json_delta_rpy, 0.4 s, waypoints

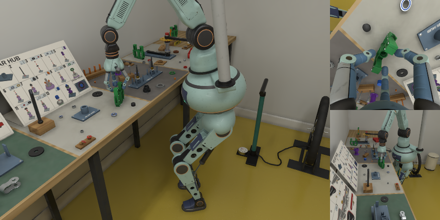R 389 82 890, -1 0 -100, 98 -20 -1, 50, tips 0 -33 147, 29 17 146, -28 16 147. Base. Camera 205 1269 1428, -3 -86 -50, -100 6 -4

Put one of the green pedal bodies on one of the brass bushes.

{"arm": {"position": {"x": 0.2, "y": 0.5, "z": -27.4}, "rotation": {"roll": 0.0, "pitch": -0.2, "yaw": 0.0}, "thumb": {"thumb_x": 0.0, "thumb_y": -0.1, "thumb_z": 0.0}, "index": {"index_x": 0.1, "index_y": 0.1, "index_z": -0.1}, "middle": {"middle_x": 0.0, "middle_y": 0.1, "middle_z": -0.1}}, "base": {"forward": 0.1, "left": 0.2, "turn_left": 0.0}}
